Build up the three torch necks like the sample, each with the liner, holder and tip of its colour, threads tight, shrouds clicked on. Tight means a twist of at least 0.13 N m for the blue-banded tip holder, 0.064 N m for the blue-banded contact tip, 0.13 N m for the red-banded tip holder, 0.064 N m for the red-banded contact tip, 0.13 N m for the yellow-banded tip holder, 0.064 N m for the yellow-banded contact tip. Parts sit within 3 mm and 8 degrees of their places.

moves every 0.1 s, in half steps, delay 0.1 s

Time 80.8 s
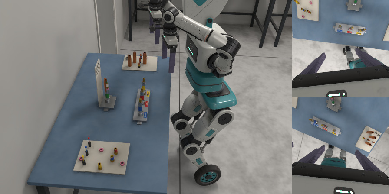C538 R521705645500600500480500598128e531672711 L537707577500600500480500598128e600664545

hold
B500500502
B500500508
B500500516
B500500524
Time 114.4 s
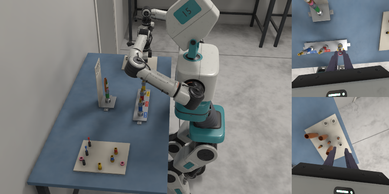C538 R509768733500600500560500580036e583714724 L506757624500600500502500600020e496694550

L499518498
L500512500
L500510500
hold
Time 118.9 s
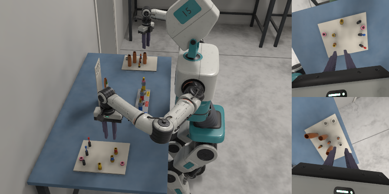C538 R509768733500600500560500580036e583714724 L465772506500600501401500512030e526713462

L465520404498468501500
L467522407498470501500
L473518426498472501500
L482514451498474501500
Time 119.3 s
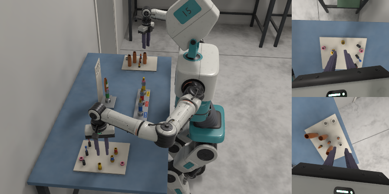C538 R509768733500600500560500580036e583714724 L458777485501600501401501488030e529716460

L489512476498480501500
L497510493498488501500
hold
L500502500
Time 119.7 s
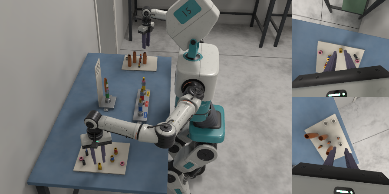C538 R509768733500600500560500580036e583714724 L456780478501600500404501473030e528716460

hold
hold
L498516501
L496532502
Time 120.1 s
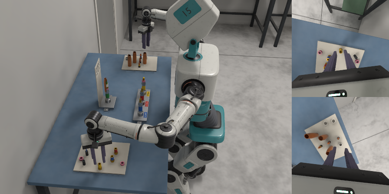C538 R509768733500600500560500580036e583714724 L456780478500600500404500473030e528717460

L498536501
L498532501
L500520500
L500510500
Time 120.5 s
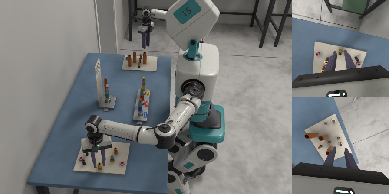C538 R509768733500600500560500580036e583714724 L455787478500600500404500473030e528718460

hold
hold
L500500500500498500470
hold
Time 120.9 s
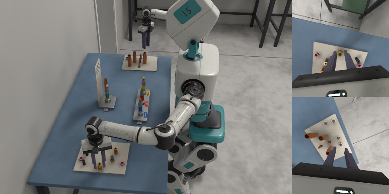C538 R509768733500600500560500580036e583714724 L455789478500600500404500473030e528718460

L501502502
hold
hold
hold
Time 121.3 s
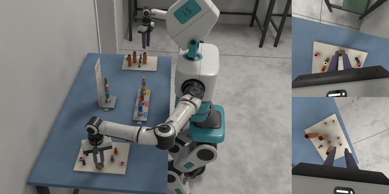C538 R509768733500600500560500580036e583714724 L455789478500600500404500472015e528718460

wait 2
L502480504500492500500e503486501
L504456514500484500500e500486500
L513438538500476500500e500490500
L523440562500472500500e503482501
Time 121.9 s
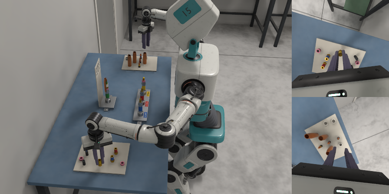C538 R509768733500600500560500580036e583714724 L456782481500600500407500464015e528717460

L528446582500472500500e497486503
L532456591500472500500e490488507
L534468594501472497500e482482513
L534474599502472499500
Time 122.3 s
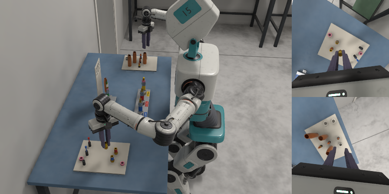C538 R509768733500600500560500580036e583714724 L463771499499600499417499445015e528714461

L534478601502470499500
L536480600502470499500
L536484600502472499500
L534484601502472499500e462468537
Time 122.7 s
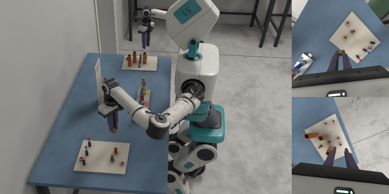C538 R509768733500600500560500580036e583714724 L470767521499600499431499427015e522710465

L534484601502470499500
L534482601502470499500
L534484601502472499500
L536484600502472499500
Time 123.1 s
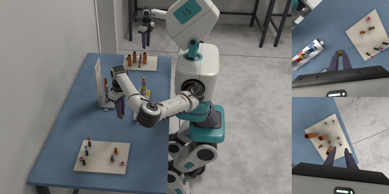C538 R509768733500600500560500580036e583714724 L478763543500600499449499414015e512703475

L536484600502472499500e463460569
L534484599502470499500
L534482599500470500500
L534482601500472500500
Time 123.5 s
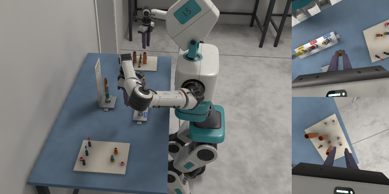C538 R509768733500600500560500580036e583714724 L486759566500600499469499405015e503694490

L536484600502472499500
L536484600503470501500
L534484599503470501500e495464592
L534482601502472499500
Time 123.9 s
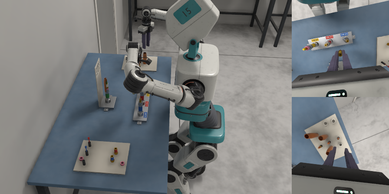C538 R509768733500600500560500580036e583714724 L494756588500600499491499400015e498687511

L535484598500472500500
L534484599501472502500
L533486597503472501500
L531488589502472499500
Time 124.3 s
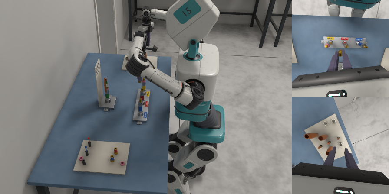C538 R509768733500600500560500580036e583714724 L501752610500600499513499401015e499681533

L523492566503472501500
L516496545503476501500
L508500523502482499500
L502502510500488500500
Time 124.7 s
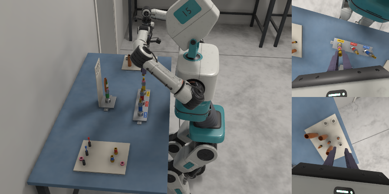C538 R509768733500600500560500580036e583714724 L506751624500600500532500405015e504679548

L499502503
L500502500
hold
hold
hold
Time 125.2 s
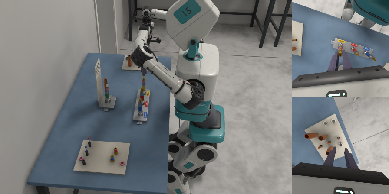C538 R509768733500600500560500580036e583714724 L506751624500600500536500407015e504679550

L500514500
L499528498
L500528500
L500522500
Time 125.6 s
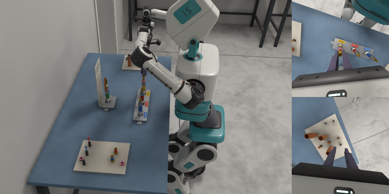C538 R509768733500600500560500580036e583714724 L506755624500600500536500407015e503680550

L500516500
L500510500
hold
L500502500
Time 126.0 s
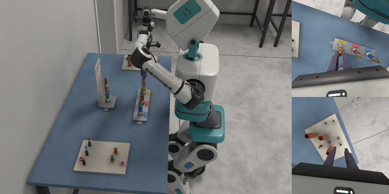C538 R509768733500600500560500580036e583714724 L506758624500600500536500407015e503681550

hold
hold
L500506500
L500512500500504500500
L500510500500530500500
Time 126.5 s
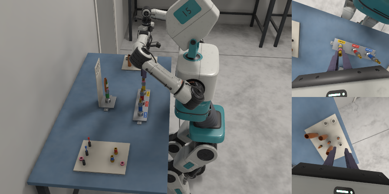C538 R509768733500600500560500580036e583714724 L506759624500600500536500407015e502681550

L500504500500560500500
L500502500500584500500
L500502500500598500500
L500502500500604500500
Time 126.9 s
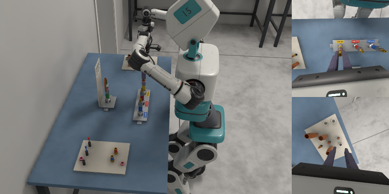C538 R509768733500600500560500580036e583714724 L506760624500600500496500400015e500685550

L500502500500604500500
L500502500500604500500
L500502500500604500500
L500502500500604500500
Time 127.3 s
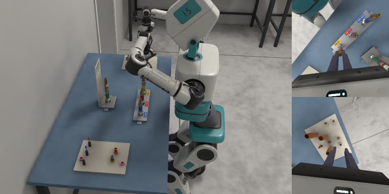C538 R509768733500600500560500580036e583714724 L506760624500600500426500433015e497691550

L500502500500604500500
L500502500500604500500
L500502500500604500500e495516502
L500502500500604500500
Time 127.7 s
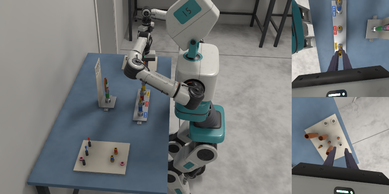C538 R509768733500600500560500580036e583714724 L506760624500600500400500506015e495696550

L500502500500604500500
L500502500500602500500
L500502500498602501500
L500502500498604501500
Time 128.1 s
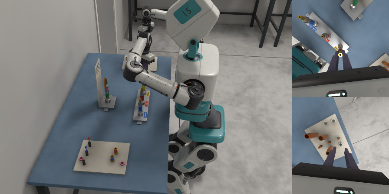C538 R509768733500600500560500580036e583714724 L506760624500600500434500575015e493700550

L500502500500604500500
L500502500500604500500
L500502500500602500500
L500502500500602500500
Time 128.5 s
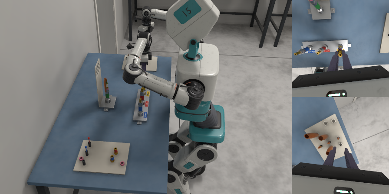C538 R509768733500600500560500580036e583714724 L506760624500600500508500600015e492704551

L500502500500604500500
L500502500500604500500
L500504500500600500514
L500504500500586500510
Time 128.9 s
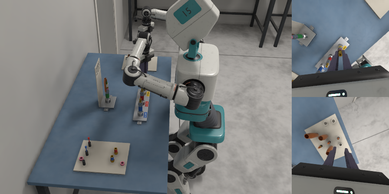C538 R509768733500600500560500580036e583714724 L506760624500600500576500565015e492707552

L500502500500564500500
L500502500500522500500
L500500500500478500500
L500498500500436500500
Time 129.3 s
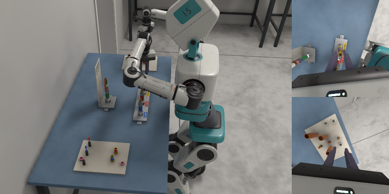C538 R509768733500600500560500580036e583714724 L506760624500600500597500525025e492709552

L500500500500408500500
L500500500500398500500
L500498500500396500500e503482497
L500500500500394500500
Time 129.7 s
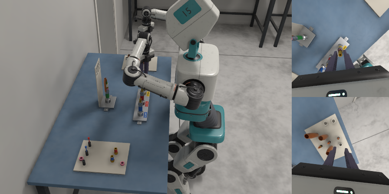C538 R509768733500600500560500580036e583714724 L506760624500600500565500576025e492707552

L498500501500394500500
L500500500500396500500
L500500500500396500500
L500500500500394500500
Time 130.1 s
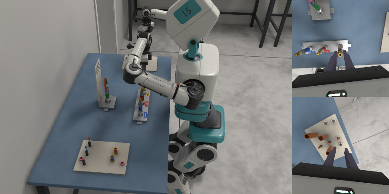C538 R509768733500600500560500580036e583714724 L506760624500600500489500599025e493703551

L500500500502394499500
L500500500502396499500e506476493
L499500498500396500500
R500500500 L500500500500396500500
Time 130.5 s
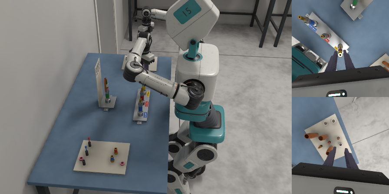C538 R509768733500600500560500580036e583714724 L506760624500600500421500561025e494699550

L500500500500396500500
L500498500500394500500
L500500500500394500500
L500500500500396500500
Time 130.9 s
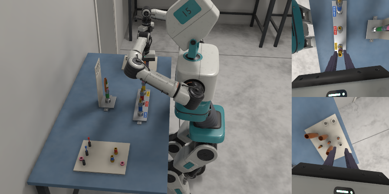C538 R509768733500600500560500580036e583714724 L506760624500600500401500485025e495695550

L500500500500396500500
L500500500500396500500
L500500500500396500500
L500500500500394500500
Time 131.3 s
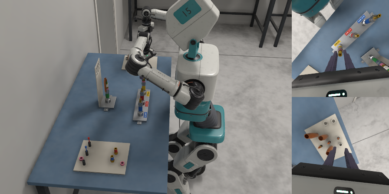C538 R509768733500600500560500580036e583714724 L506760624500600500442500418025e497690550

L500500500500394500500
L502500499500396500500e521466502
L502500499500396500500
L500500500500396500500
